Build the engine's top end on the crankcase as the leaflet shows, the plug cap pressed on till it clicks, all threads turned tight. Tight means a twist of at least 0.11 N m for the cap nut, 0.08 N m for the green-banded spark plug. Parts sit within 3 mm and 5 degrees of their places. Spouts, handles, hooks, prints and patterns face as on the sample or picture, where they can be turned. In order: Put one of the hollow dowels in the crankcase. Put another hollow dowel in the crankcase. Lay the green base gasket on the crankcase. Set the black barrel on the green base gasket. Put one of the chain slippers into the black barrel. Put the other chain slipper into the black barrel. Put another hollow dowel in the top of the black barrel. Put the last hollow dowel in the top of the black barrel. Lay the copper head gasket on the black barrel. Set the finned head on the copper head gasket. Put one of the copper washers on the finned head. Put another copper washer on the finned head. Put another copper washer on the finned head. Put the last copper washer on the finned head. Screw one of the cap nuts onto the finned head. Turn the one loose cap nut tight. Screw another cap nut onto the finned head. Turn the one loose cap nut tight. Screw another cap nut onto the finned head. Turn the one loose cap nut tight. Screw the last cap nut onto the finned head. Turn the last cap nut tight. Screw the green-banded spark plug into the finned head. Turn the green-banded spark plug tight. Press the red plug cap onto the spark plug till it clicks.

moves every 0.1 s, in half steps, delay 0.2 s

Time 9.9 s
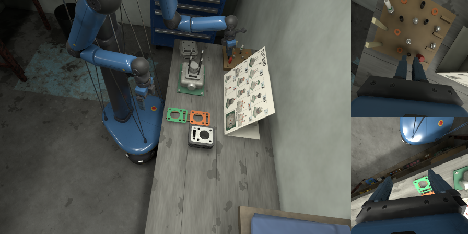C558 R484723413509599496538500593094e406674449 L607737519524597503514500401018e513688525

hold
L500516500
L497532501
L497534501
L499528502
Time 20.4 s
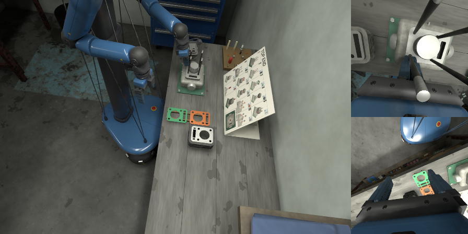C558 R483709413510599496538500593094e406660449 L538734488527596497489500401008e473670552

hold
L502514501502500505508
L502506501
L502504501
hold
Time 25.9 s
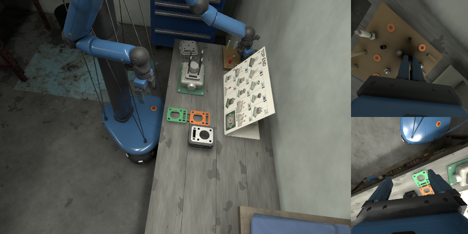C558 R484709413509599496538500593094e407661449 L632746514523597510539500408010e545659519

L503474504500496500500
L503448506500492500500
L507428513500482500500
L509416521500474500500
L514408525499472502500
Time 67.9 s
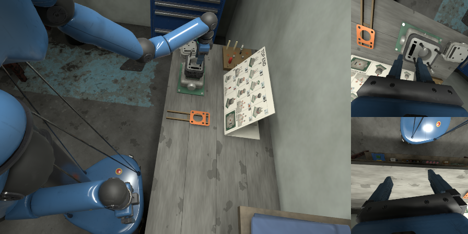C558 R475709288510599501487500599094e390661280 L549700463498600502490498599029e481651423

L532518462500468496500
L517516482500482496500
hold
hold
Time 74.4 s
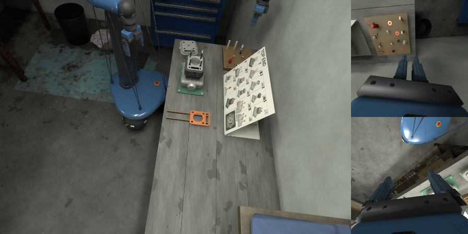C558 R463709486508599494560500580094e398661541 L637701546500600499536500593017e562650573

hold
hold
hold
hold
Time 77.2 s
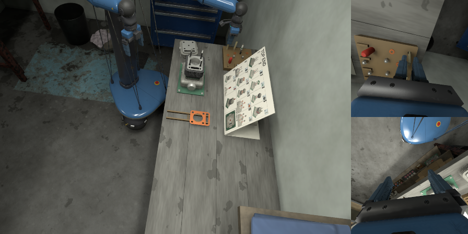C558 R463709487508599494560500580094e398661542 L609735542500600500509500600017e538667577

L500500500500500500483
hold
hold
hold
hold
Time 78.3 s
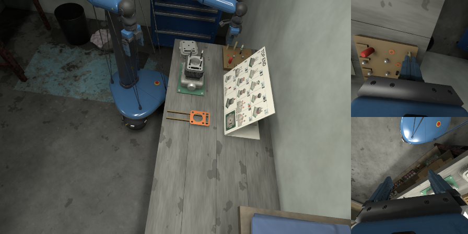C558 R463709487508599494560500580094e398661542 L609735542500600500509500600005e538667577

L472448460499470502500
L459452437497458501500
L450456419497452501500
L447460413497452501500
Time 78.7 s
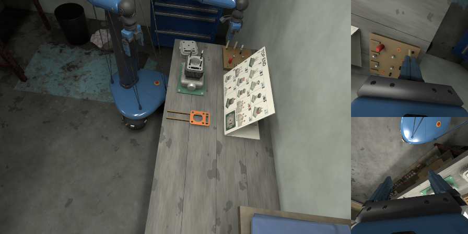C558 R463709487508599494560500580094e398661542 L605723536500600499493501600005e536667576

L447462413496454500500
L447462413496456500500
L449462414496456500500
L449462414496456500500
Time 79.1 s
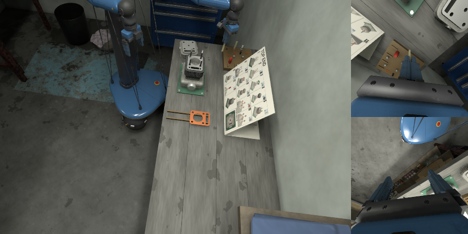C558 R463709487508599494560500580094e398661542 L593714517501600497458503591005e532667571

L447464413496456500500
L448462411496458500500
L447462413496458500500
L447464413496456498500
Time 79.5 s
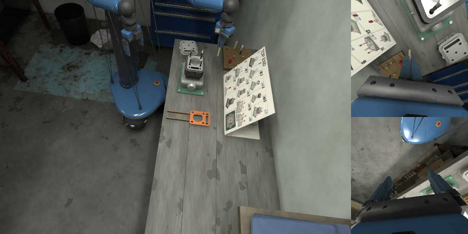C558 R463709487508599494560500580094e398661542 L581706498503600495431506572005e530665562

L444468413496454498500
L441470416497454501500
L437476423501454503500
L442488439502458505500
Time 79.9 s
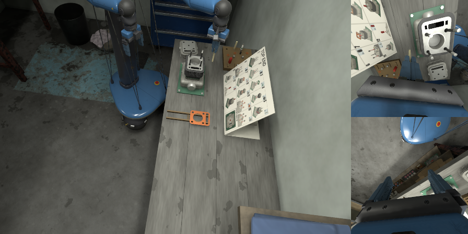C558 R463709487508599494560500580094e398661542 L569699479506600494411508545005e528661551

L450498457502466508500
L463502476504476509500
L476502489503486506500
L486504497503492504500
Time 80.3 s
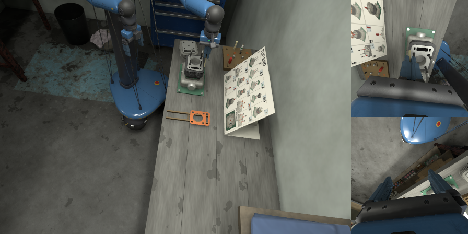C558 R463710486508599494560500580094e398661542 L557696467503600498402503518005e525655541

L491504500501494503500
L496502500
L498500499
hold
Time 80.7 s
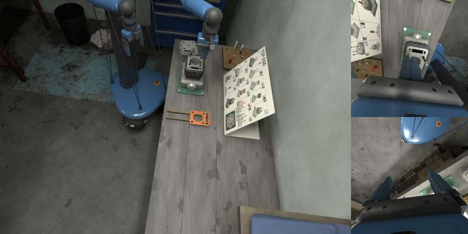C558 R463709487508599494560500580094e398661542 L554697466500600500401500511005e524653539

hold
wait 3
L502500501
hold
hold
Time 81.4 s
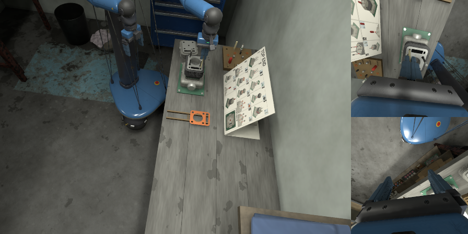C558 R463709487508599494560500580094e398661542 L554697466500600500401500512005e524653539

hold
L499512502
L498522504
L498522504
L499516502
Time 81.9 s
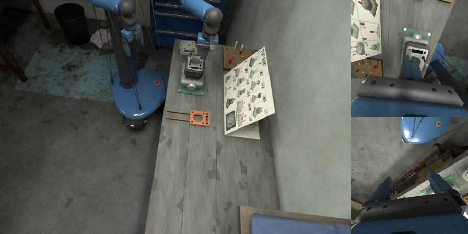C558 R463709487508599494560500580094e398661542 L554698466500600500401500512005e524653539

L500510500
hold
hold
hold
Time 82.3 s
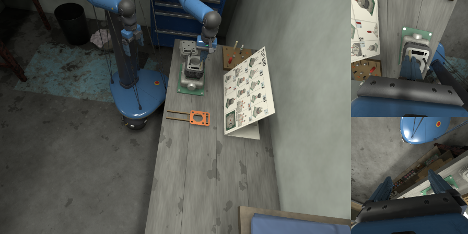C558 R463709487508599494560500580094e398661542 L554702466500600500401500512005e524654540

L500520500
L500542500
L501552503
L499550502
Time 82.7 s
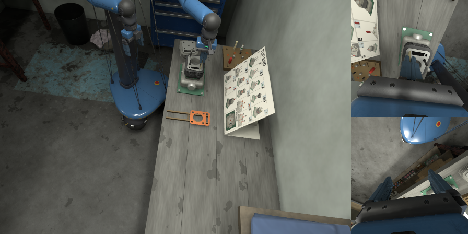C558 R463709487508599494560500580094e398661542 L554705466500600500401500512005e524654540

L500540500
L500530500
L500520500
L499516502
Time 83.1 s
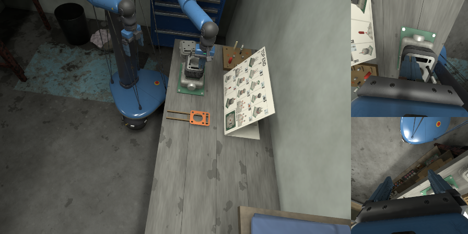C558 R463709487508599494560500580094e398661542 L554715466500600500401500512005e524655541

L500510500
hold
hold
hold
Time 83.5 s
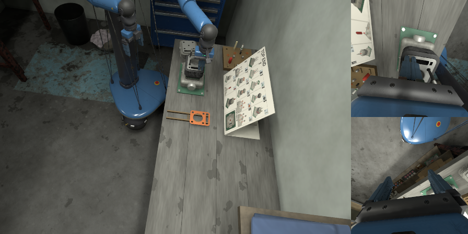C558 R463709487508599494560500580094e398660542 L554718466500600500401500512005e524655540

L502504501500500500510
L501502503
hold
L500500500
L501498498500500500500
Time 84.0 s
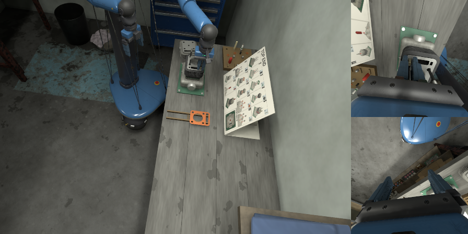C558 R463710487508599494560500580094e398661542 L554718467500600500401500512015e524655541

hold
hold
hold
L499474502
L499448502
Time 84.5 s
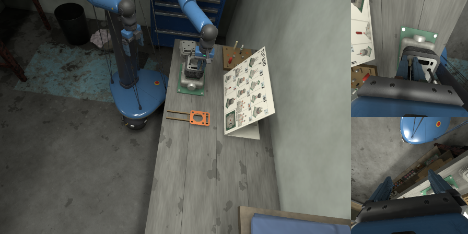C558 R463709487508599494560500580094e398661542 L554718466500600500401500512015e524655540

L500436500
L503436504500502500503
L521442525501520503500
L541454551504540505500
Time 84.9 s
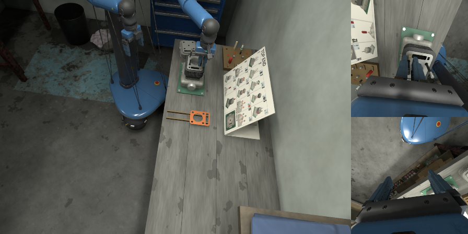C558 R463709487508599494560500580094e398661542 L554709466500600500401500512015e524655541

L556480569503548504500
L568508580501548503500
L572526582502546501500
L571530579501544498500
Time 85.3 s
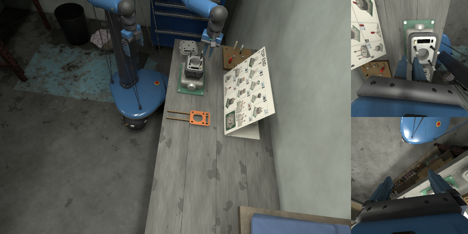C558 R463709486508599494560500580094e398661542 L562699476498600501407498536018e527657545

L569534578499542497500
L569536578498540499500
L569534578500540500500
L569534578501540498500
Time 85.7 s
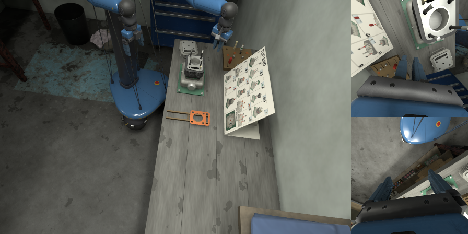C558 R464709487508599494560500580094e398661542 L578706493499600501424498565018e531662556

L571534579499540497500
L571530579498542499500
L570528581500542500500
L568528580501542498500
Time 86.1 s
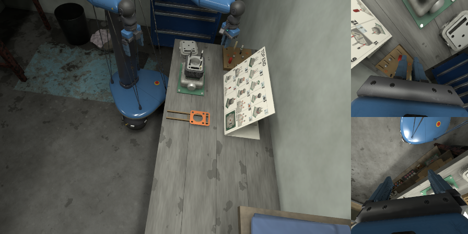C558 R463709487508599494560500580094e398661542 L594714511500600501447499585018e535664564

L569528578501544498500
L569528575500546500500
L556526564500542500500
L543522550499534497500
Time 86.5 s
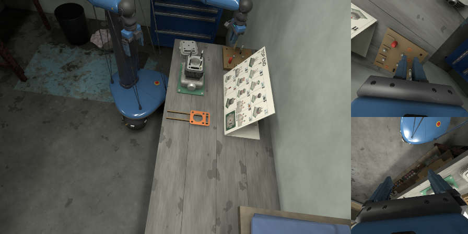C558 R463709487508599494560500580094e398661542 L609720528500600501477499597018e542663570

L529516534499524497500
L516510520500518500500
L510506512500512500500
L506504506501506498500
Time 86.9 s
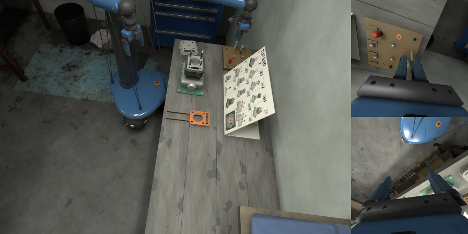C558 R464709487508599494560500580094e398661542 L620725540500600500503500600018e547661574

L504502502
hold
hold
hold
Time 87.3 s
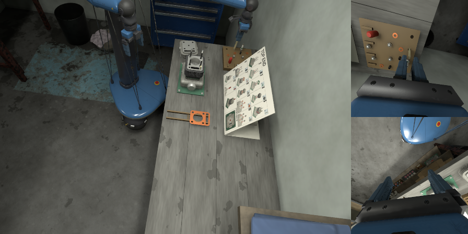C558 R463709487508599494560500580094e398661542 L621726541500600500509500600018e548660574

L500516500
L500534500
L500536500
L500530500500502500500
L500522500
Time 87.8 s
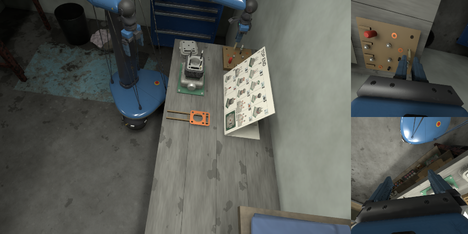C558 R463709487508599494560500580094e398661542 L621730541500600500509500600018e549660574

L500514500
L500506500
hold
hold
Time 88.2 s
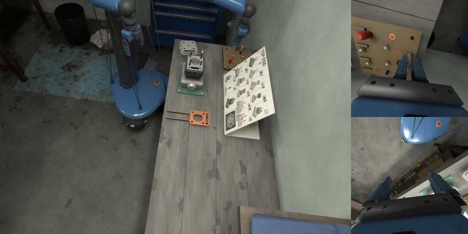C558 R463709487508599494560500580094e398661542 L622735541500600500509500600018e550659573

L500500500500500500482
hold
hold
hold
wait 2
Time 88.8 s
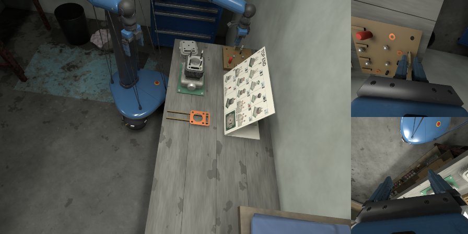C558 R463709487508599494560500580094e398661542 L622736541500600500509500600018e550659573

hold
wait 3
L500476500
L496452498500498500500
L486444483497486501500
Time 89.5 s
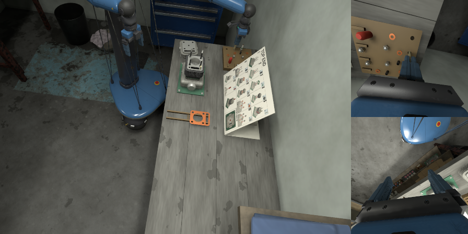C558 R463709487508599494560500580094e398661542 L622736541500600500509500600005e550659573

L472448467495474502500
L460448447493464501500
L451452431491456500500
L446454423490454497500
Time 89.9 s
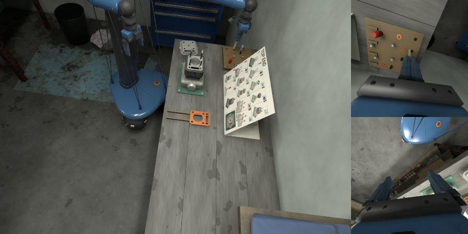C558 R463709487508599494560500580094e398661542 L619725538500600498499502600005e547661573

L443456424490456497500
L442456426491456495500
L441456428492456494500
L439456431492458494500
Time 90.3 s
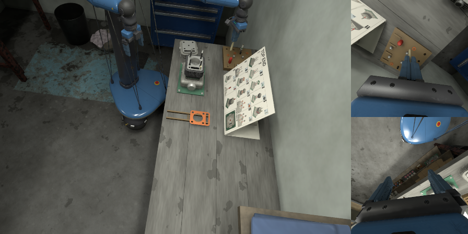C558 R463709487508599494560500580094e398661542 L607714522504600492466509594005e538665571

L436460434496458495500
L430464435497456496500
L427466438499456497500
L424470439501456498500
